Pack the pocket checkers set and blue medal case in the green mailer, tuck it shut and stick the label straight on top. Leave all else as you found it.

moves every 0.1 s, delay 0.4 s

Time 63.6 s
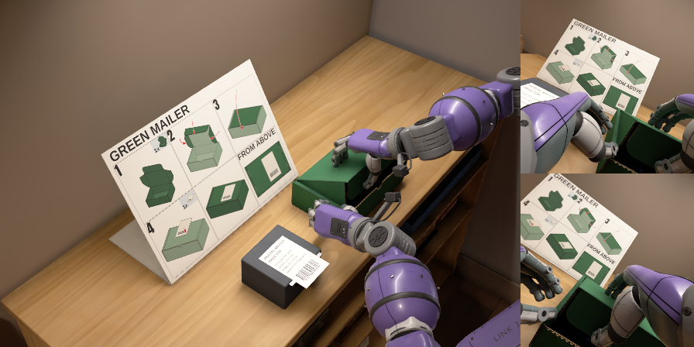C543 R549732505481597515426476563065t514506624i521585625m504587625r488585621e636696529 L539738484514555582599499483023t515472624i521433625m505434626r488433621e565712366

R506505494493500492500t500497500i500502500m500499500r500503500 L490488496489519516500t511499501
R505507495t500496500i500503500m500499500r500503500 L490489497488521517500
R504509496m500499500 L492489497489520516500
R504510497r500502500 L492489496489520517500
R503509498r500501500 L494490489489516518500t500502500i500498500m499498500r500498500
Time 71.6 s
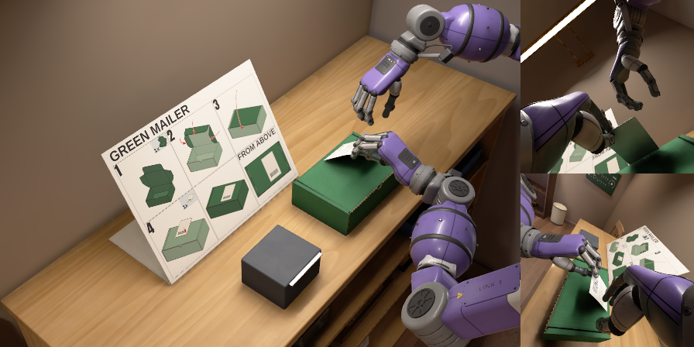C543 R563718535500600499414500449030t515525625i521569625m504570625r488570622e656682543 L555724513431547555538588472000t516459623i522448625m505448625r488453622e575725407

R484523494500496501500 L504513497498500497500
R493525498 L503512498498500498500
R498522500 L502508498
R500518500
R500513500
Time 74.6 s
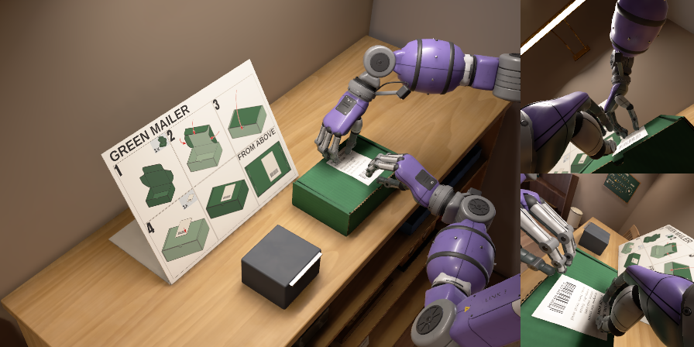C543 R546738527500600500423500436026t517527624i521568625m504568625r488570622e634688530 L564733505434554553543584468015t514469624i522439625m504438625r488438621e578729401

L499501501
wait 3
R503499500 L498497493
R506493497 L496493485t500503500i499496500m500497500r500497500
R516493487500500500500 L490491478499502499500t500509500i499491500m500492500r500491500
R524498479t500499500i500501501 L485490474497504498500t500512500i500488500m500488500r500488500
R519508484t500499500 L481490472497505497500e478482465
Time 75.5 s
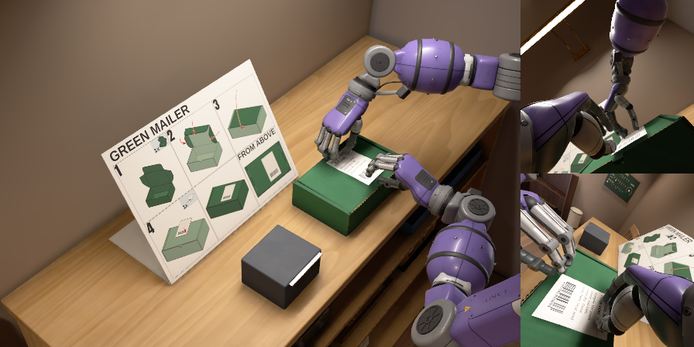C543 R546738527500600500423500436025t516528624i521568625m504568625r488570622e634688530 L564733505434554553543584468015t515468624i522439625m504438625r488438621e578729401

R508513493 L478490472497505497500
R501511499 L477490473497506497500
R500506500i500501500m500501500 L478491474497505498500
R501499500 L486494483498503499500
R504493497
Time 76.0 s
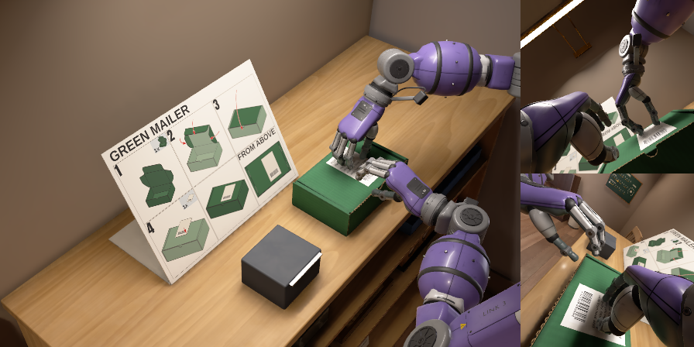C543 R554738521500600500423500436029t515525625i521569626m504569625r488570622e643691535 L557729493439558554544582462039t514480624i521427625m503426625r488426621e571725388

R514493488i500501500
R523498480e523500510 L500500500500500500500
R518508485
R507513494 L500500500
R501511499
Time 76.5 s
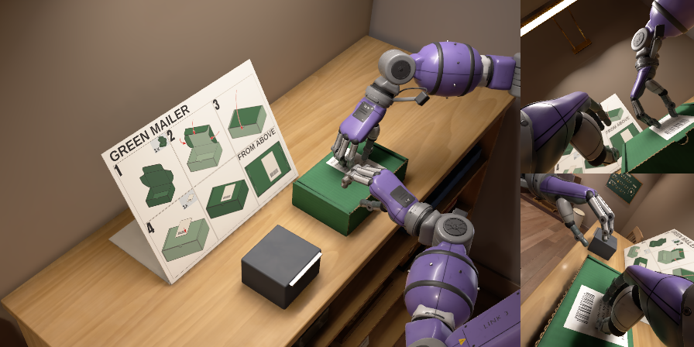C543 R555736520500600500423500436030t515524625i521569626m504569625r488570622e644691536 L550726484444562555544579457040t514481624i521426625m503425625r488425621e565716374

R500507500
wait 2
R501491500
R503476501t500498500i500503500m500503501r500503500
R505464507500502501500t500492500i500509500m500509501r500509500
R511467514500506500500t500486500i500513500m500513500r500512500
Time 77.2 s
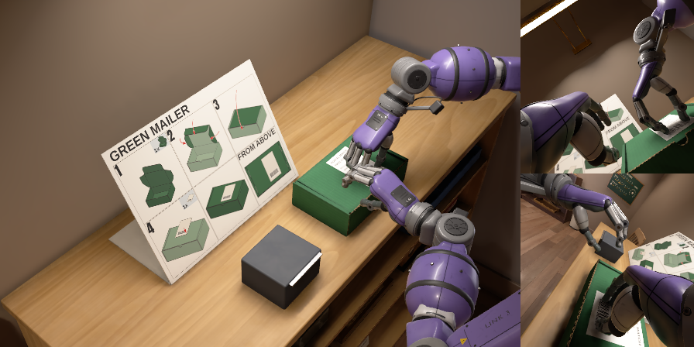C543 R561738515500600500423500436031t515524625i521569625m504569625r488570622e651692538 L551725484444561555544579457040t514481624i521426625m503425625r488425621e565716374

R519472525500511500500t500488500i500511500m500512500r500511500
R525477535500515500500r500507500
R528480539499517500500e536485512
R528480539499518500500
R529480540500518500500
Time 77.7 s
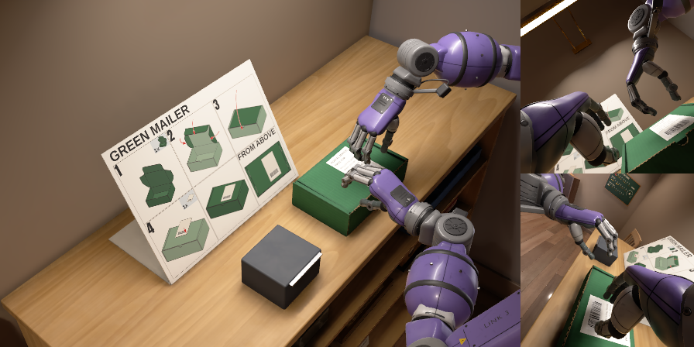C543 R563727517500600500421500439046t515517625i521578626m504578626r488578622e653687541 L550726484444561555544579457040t514481624i521426625m503425625r488425621e565716374

R527482537500516499500
R517488524500510499500
hold
hold
R499501500500500500500
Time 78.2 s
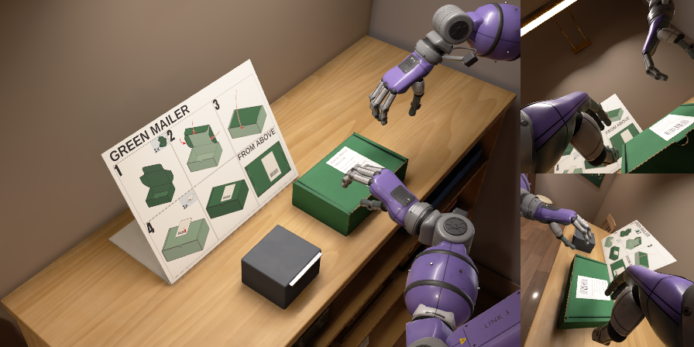C543 R578715537499600500406499466060t515510625i521584625m504585626r487585622e672680547 L550726484444561555544579457040t514481624i521426625m503425625r488425621e565716374

hold
R500500500
hold
hold
hold
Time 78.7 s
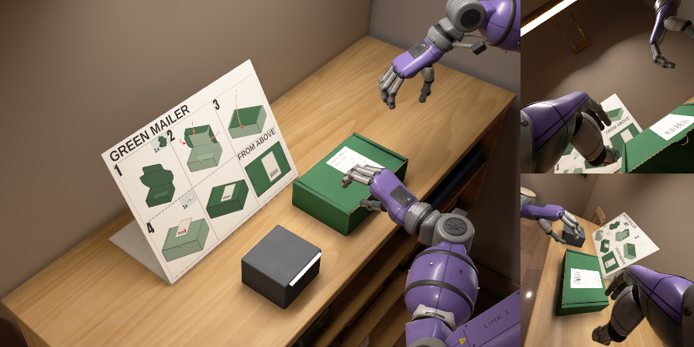C543 R582712543500600500403500475060t515510625i521584625m504585626r487585622e677679547 L550726484444562555544579457040t514481624i521426625m503425625r488425621e565716374

hold
hold
hold
hold
hold
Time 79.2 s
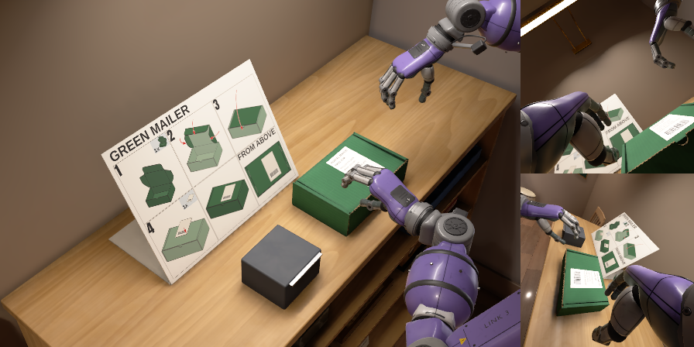C543 R582712544500600500403500475060t515510625i521584625m504585626r487585622e677679547 L550726484444562555544579457040t514481624i521426625m503425625r488425621e565716374

hold
hold
hold
hold
hold
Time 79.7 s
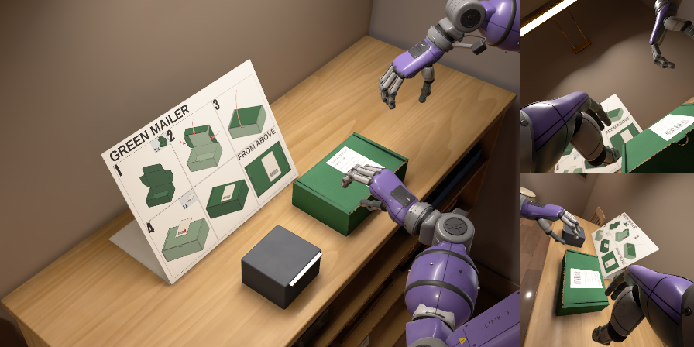C543 R582712544500600500403500475060t515510625i521584625m504585626r487585622e677679547 L550726484444562555544579457040t514481624i521426625m503425625r488425621e565716374

done
